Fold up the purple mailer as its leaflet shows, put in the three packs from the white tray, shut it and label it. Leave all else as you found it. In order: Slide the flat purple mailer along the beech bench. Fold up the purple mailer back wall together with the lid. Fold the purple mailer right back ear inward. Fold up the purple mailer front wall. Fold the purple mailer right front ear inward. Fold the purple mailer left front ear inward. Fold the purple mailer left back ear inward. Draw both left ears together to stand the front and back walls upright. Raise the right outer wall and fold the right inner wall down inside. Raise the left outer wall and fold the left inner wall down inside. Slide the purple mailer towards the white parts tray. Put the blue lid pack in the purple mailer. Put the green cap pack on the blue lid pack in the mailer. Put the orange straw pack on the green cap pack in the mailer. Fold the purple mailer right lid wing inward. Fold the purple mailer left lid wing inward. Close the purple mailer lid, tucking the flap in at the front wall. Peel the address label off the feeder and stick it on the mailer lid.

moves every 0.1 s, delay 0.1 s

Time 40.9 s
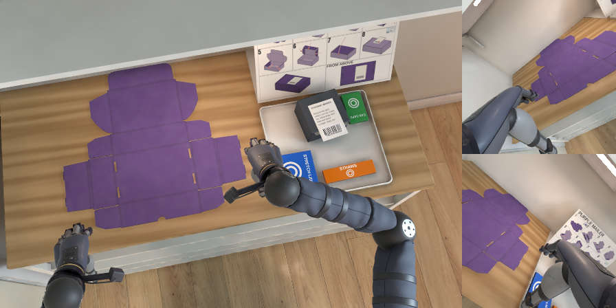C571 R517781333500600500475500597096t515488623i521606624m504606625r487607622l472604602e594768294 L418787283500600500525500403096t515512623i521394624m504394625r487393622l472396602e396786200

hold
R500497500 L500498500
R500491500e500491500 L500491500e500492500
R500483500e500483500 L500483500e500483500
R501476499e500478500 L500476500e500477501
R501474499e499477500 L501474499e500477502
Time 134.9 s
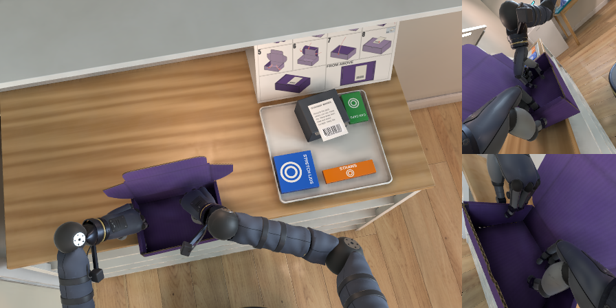C571 R477820315500600500432500573016t520527624i515572626m507544574r490540566l479539560e570792282 L440816304509598516408514463000t516464622i517445624m506455562r490457556l478458550e419800218

R507470501500488500500t495497500 L501518499t503488496i501513495
R509474503500484500500 L501521499t504489497i501512496
R511479504500482500500t498499500 L500520500t501489497i502512495
R512485504500482499500 L500523500t501489497
R512491503501481499500 L500524499i502510496
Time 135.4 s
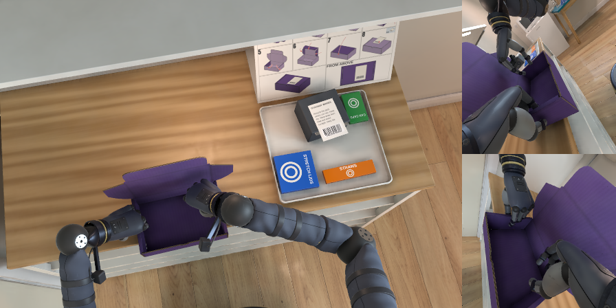C571 R482806315500600501415500553018t515524624i515570625m507544574r490540566l479539560e575785288 L440818304509598517409515462000t515466623i517446624m506454560r490457556l478458550e420801217

R512497503502481498500 L499524499
R512500504502481498500 Lt501488497
R511502504502481498500
R511503504502481498500
R511503504502482498500 Li501508497
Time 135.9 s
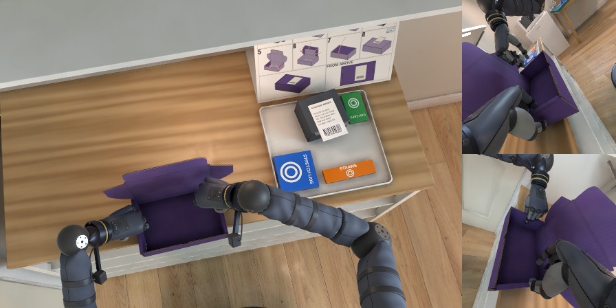C571 R489803316502600506402501521018t515523624i515570625m507544574r490540566l479539560e583781290 L440819304509598518409515462001t515467624i517447624m506454559r490457556l478458550e420801217

R511505504502483498500
R509510504502486498500
R506517504501490499500
R502524503500494501500
R500527502500497503500
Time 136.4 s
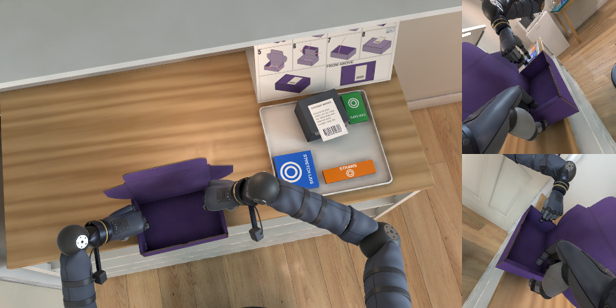C571 R495808317502599510400502496018t515523624i515570625m507544574r490540566l479539560e588780290 L440819304509598518409515462001t515467624i517447624m506454559r490457556l478458550e420801217

R500525502500499504500
R499515503
hold
hold
hold
hold
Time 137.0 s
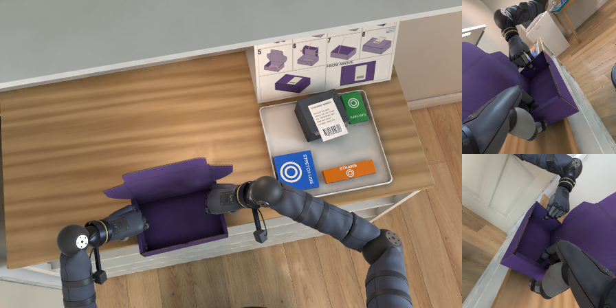C571 R495816317498599511400498494018t515523624i515570625m507544574r490540566l479539560e591784287 L440819304509598518409515462001t515467624i517447624m506455559r490457556l478458550e420801217

hold
hold
R497502503
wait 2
R499503503t500501500i500499500 L499520499496500501500
Rt500504500i500496500 L499517499496500503500
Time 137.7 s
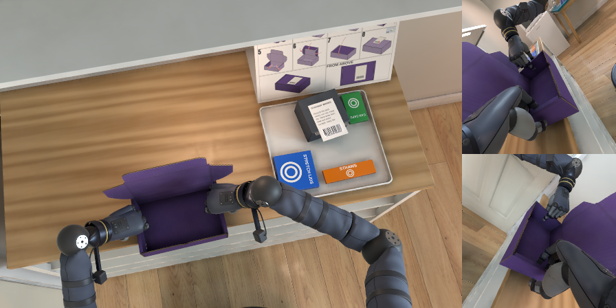C571 R495816317498599511400498494018t515523624i515570625m507544574r490540566l479539560e591784287 L440819304509598518409515462001t515467624i517447624m506455559r490457556l478458550e420801217

R499503503499500501500 L499513500496500503500
Rt500504500i500496500 L499509500496500503500
R499502502t500504500i500496500 L500505501496499503500
R499502501i500496500 L500502501497499504500
R500502501t500504500i500495500 L500498501497500504500
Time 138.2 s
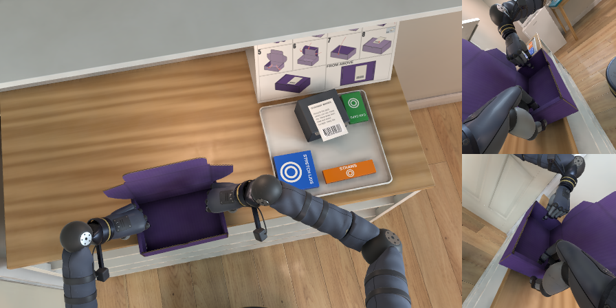C571 R495816317497599510400497494010t515529624i515565625m507543574r490540566l479539560e591785287 L440818304503599513408508461000t515466624i517446624m506455561r490457556l478458550e419800218

R501502501500500501500t500503500i500495500 L501495501498500503500
R508501504t500503500i501495500 L507495506499500502500t502487496i502510496
R516500509t500504500i501495500 L515497511
R524500514500501500500 L523499516499501500500
R528500516t500504500i499500500 L527500518500501500500e516501520
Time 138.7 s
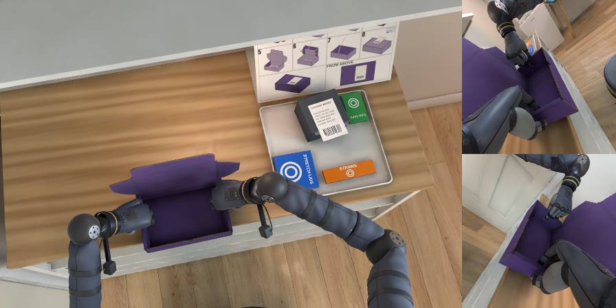C571 R499816320496599510400496494002t515534624i516559626m507543574r490540566l479539560e594784286 L444817307499599511408504461000t515466624i517446624m506455562r490457556l478458550e420799223

R530501517500501500500t500504500 L529500519500502500500e518501521
R530501516500502500500 L529500519
R526501514t500502499i501495498 L525500517500501500500
R519500511t501506498i502488497m500500498r500501499l500500498 L520500513
R510500507t501511496i503484495m500500497r500500497 L511500507
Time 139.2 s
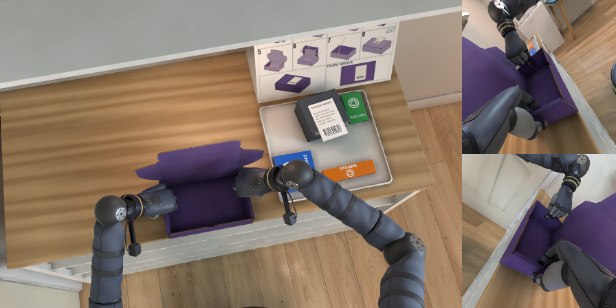C571 R514816328496599510400496497000t515537624i516559626m506544574r490540566l479539560e604782284 L459816317500599511407503464000t515466624i517446624m506455562r490457556l478458550e428798233

Rt501513495m500500497l501500497
R500500500t501515495i502486495m500500497r500500497
Rt501514495m500500497r500500497l501501497
Rm500500497r500500497
Rm500500497r500500497l500500498
